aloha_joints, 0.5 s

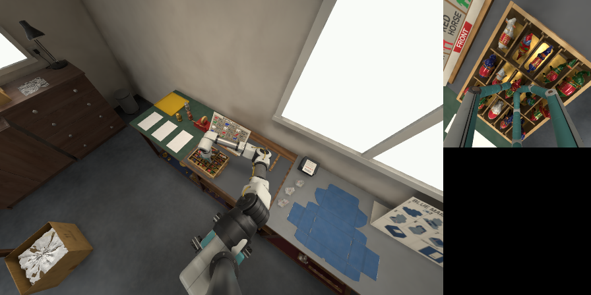R joints 36 57 -38 97 -126 90 99, 522 -362 60, 14 -11 -98, -28 95 -15, 10, tips 0 -22 202, 5 4 199, -7 3 200. Torso joints 391. Base. Head -44 58. Camera 41 -58 1142, 38 -36 -85, -69 -72 0
[0.624, 0.999, -0.671, 1.698, -2.198, 1.562, 1.724, 0.06, 0.000, -0.022, 0.202, 0.005, 0.004, 0.199, -0.007, 0.003, 0.200, 0.391, 0.000, 0.000, 0.000, -0.765, 1.013]

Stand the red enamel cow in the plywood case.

[0.648, 1.000, -0.665, 1.716, -2.184, 1.600, 1.730, 0.17, 0.000, -0.031, 0.201, 0.018, 0.010, 0.199, -0.020, 0.010, 0.199, 0.391, 0.000, 0.000, 0.000, -0.763, 1.013]
